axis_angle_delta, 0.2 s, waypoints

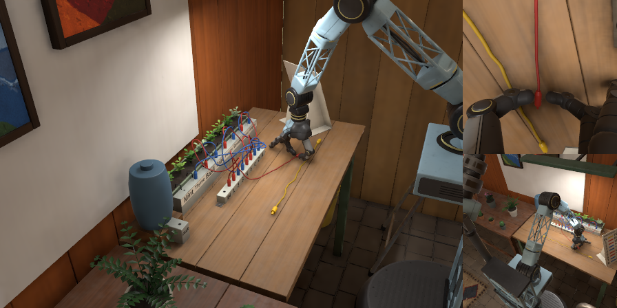R 641 -101 803, -1 -3 -100, 91 -41 0, 20, tips 0 -23 157, 30 125 157, 0 20 160, -30 124 158. Base. Camera 168 1403 1750, 40 -76 -51, -90 -44 -3

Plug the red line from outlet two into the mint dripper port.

position: 0.0 0.0 -0.2; rotation: -0.52 -0.83 0.22 0.2; gripper: 1.1; thumb: 0.0 0.5 0.1; index: 0.0 0.0 0.0; middle: 0.0 -0.4 0.1; ring: 0.0 0.0 0.0
base: 0.0 0.0 0.0
